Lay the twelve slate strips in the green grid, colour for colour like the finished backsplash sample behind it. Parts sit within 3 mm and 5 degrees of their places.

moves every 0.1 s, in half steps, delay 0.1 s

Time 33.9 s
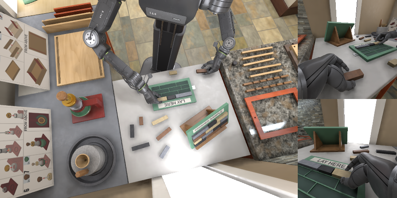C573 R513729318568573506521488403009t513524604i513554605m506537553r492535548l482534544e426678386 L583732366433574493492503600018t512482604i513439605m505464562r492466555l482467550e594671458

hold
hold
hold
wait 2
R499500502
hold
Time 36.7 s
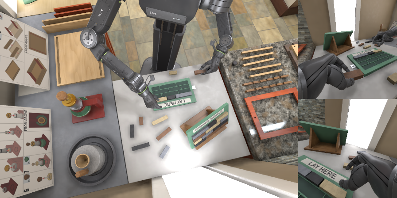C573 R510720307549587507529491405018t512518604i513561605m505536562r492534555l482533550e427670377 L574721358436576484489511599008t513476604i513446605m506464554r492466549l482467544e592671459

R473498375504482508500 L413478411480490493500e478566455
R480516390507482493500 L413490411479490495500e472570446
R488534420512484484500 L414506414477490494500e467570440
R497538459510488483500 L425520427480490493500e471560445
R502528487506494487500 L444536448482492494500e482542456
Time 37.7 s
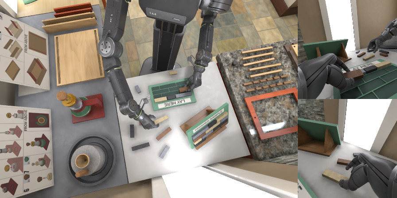C573 R506724284549585521543497410018t512518604i513561605m505536562r492534555l482533550e451667362 L551724333445574462480533592009t513476604i513446605m506463553r492465548l482466544e585690444

hold
R505508503 L500510503497500500500
R508516506 L503522502
R513524509 L503526502
R515528510 L502520501
R516528509 L498512503499502502500
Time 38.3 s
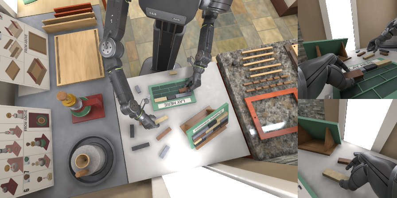C573 R507726284549585521543497410018t512518604i513561605m505536562r492534555l482533550e452668362 L551726333445573461480534592009t513476604i513446605m506463553r492465548l482466544e587690443

R514526508 L495508504499502504500
R510520507 L495506504497502508500
R508514506 L498506503497504510500
L499504504
hold
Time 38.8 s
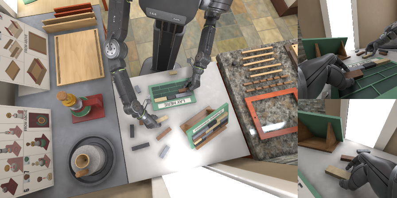C573 R510732286549585521543497410018t512518604i513561605m505536562r492534555l482533550e456670363 L551729333441571461480534592009t512476604i513446605m506463553r492465548l482466544e591690442

hold
hold
hold
hold
Rt500504500i500495500 Lt500495499i501506499r500499500
Lt500501500i500501500r500500499
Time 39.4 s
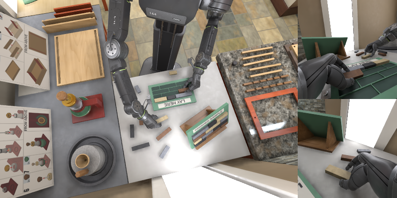C573 R510732286549585521543497410018t512518604i513561605m505536562r492534555l482533550e457670363 L551729333440570461481534592009t513476604i513446605m506463553r492465548l482466544e593689441

Rt500504500i500495500 Li500499500r500501500
Rt500504500i500494500 L499498502t500502500i500499500r500501500
Rt500504500 Lt500502500i500498500
Rt500501500 Lt500503500i500497500
Rt501503499i501495498m500500499l500500499 Lt500503500i500495500
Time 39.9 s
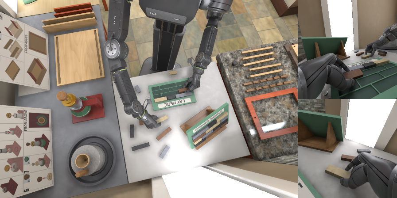C573 R510732286549585521543497410011t512522604i513555606m505536562r492534555l482533550e457670363 L551729333440570461481534592012t512478604i513444605m506463553r492466548l482466544e593689441

Rt501508498i501491497m500500498r500500498l500500498
Rt501512497i502488496m500500497 Li500495500
Ri501490497r500500497l501500498 Li500495500
Rt501513497i502489497m500500497l501500498
Rr500500498 Li499495500
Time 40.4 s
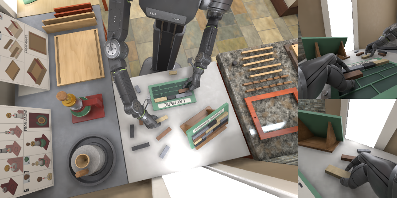C573 R510732286549585521543497410009t513523604i513553605m505536560r492534553l482533548e457670363 L551729333440570461481534592016t512481604i513442605m506463553r492466548l482466544e593689441

R499494502t501512497m500500497r500500498l500500498 L500496500
R499486502r500500498l500500498 L502492501i499495501
R501470506495500504500 L501480506502500501500i499495501
R506454516489504509500m500500497r500500498l500500498 L498468513506500502500
R513444536483508517500 L494458530510502503500i500498500m500500501r500500501l500500501
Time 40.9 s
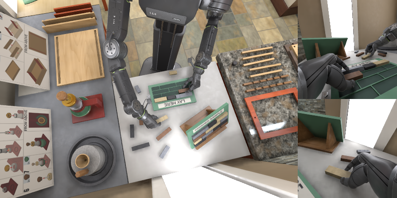C573 R510730286549585520543497410009t512524604i513553605m505536557r492533550l482533545e455670363 L551728333440570461481534592017t512481604i512438605m506463553r492466548l482466544e593689441

R521444564478510521500e397448510 L487454552515502503500t500501500i500502500m500501504
R529448587475512521500m500501498r499501499l500501499e410466520 L482456573518502503500m500501506r500500504l500501504
R538456605474514516500 L477466591522502503500t500502500m500501506
R544460615475516511500 L473480604524504505500m500500505e487428570
R544470617476518503500 L468500607525504506500r500500504e502424563
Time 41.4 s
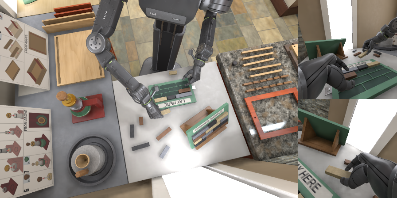C573 R514721297536593504538489408009t512524604i513553605m505537553r492534548l482534544e436664366 L548720344438572469481524595018t512481604i512438605m506464559r492466551l482467547e587682452

R543480616479518492500t502511497r500501499l500501499 L466518603525504506500l500500501e507430549
R539498614482516480500 L466534579524504505500l500500501e506456529
R536516609486512471500 L470540552519504504500m500500501l500500501e509484509
R527534586490508466500 L481530526513504502500r500500501l501500502e510500497
R519544560492504467500 L492516511e508504496
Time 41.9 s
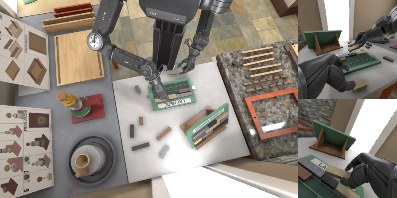C573 R523718320541590486526474407009t513524604i513553605m505537553r492535547l482535543e431680383 L542723363435574483482507598019t512483604i512438605m506464562r492466555l482467548e587671461

R508536533495502477500 Le504502498
hold
hold
L500500500
hold
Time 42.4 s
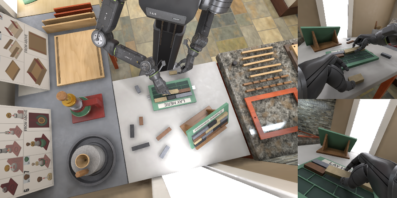C573 R525723328554582482520466408009t513524604i513553605m505537553r492535547l482535543e432689395 L541725364435575486484504599019t512483604i512438605m506464562r492466556l482467550e588671461

hold
hold
R500510500502502497500 L494508501
R500522500502504494500 L488516499e499512492
R500526500502504494500 L482522497e498518489
R502520501 L481526496e498520486
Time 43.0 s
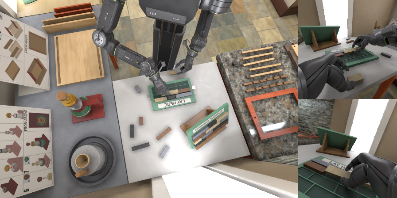C573 R525725327555582482519467407009t513524604i513553605m505537553r492535547l482535543e433690396 L540726364435575486484504599019t512483604i512438605m506464562r492466556l482467550e588672460

R503514502500502497500 L481526496500500503500
R505508503501500496500 L482522497
R502506504502498494500 L486518500
R499506504503498492500 L490512500
R499504504502498494500
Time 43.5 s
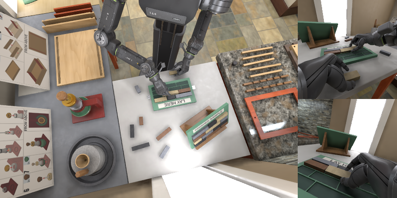C573 R526728328558580482517467407009t513524604i513553605m505537553r492535547l482535543e434692398 L536732363434574486484503599019t512483604i512438605m506464562r492466556l482467550e587675458

hold
hold
L502500501
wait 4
L502500501
hold
hold
Rt501506499i500494499 Lt500496501i500506500
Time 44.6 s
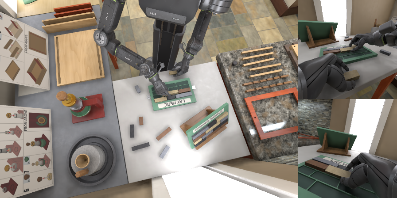C573 R526729328560578483517467407009t512524604i513554606m505537553r492535547l482535543e434692398 L536732363434574486484503599019t512483604i512438605m506464562r492466556l482467550e586676457

Rt501500500i500499500
Rt500499500i500501500 Li500506500
Rt500498500i501501500 Lt501494500i501505500
Rt500497500i500502499 Lt501496499i501504499
Rt500496500i500502499 Lt501492498i501508498m500500499r500500499l500500499
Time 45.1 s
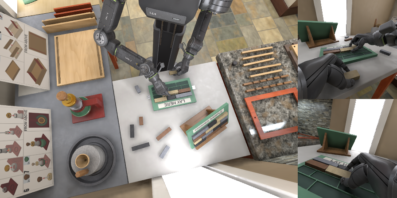C573 R526729328560578483517467407011t512523604i513556606m505537553r492535547l482535543e434692398 L536732363434574486484503599010t512478605i513445606m506464562r492466556l482467550e586676457

Rt500492500i500506499m500499504r500499503l500500502 Lt501488496i502512496m500500497r500500497l500500498
Rt501491500i500506500m500499506l500499503
Rm500499506r500498504l500498505 Li502512497m500500497l501500498
Rt500492501i499501501m500500505r500500505 Lt501489497m500500497r500500498l501500498
R502498501t500493501m500500504r500500504l500500503 L502494501r500500498
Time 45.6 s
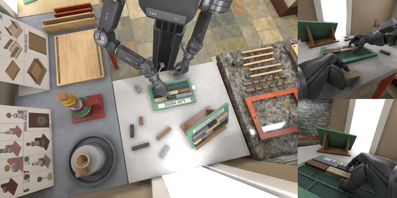C573 R526728328560578483517467407018t513519604i513562605m505536558r492534550l482534546e434692398 L536732363434574486484503599008t513476604i513446605m506464559r492466553l482467548e586676457

R502494501t500493501i500499500l501500501 L502486501m500500497r500500498l500500498
R498484503500506500500r500500502l501500501 L506470495497498498500
R490470507503518500500t500495501l500500501 L512452486493498495500m500500497r500500498l500500498e500490507
R468458514506534499500t500501501l500500501 L527442465486496492500e511498498
R441452524508552499500t500505500l500500501 L546438439478496489500
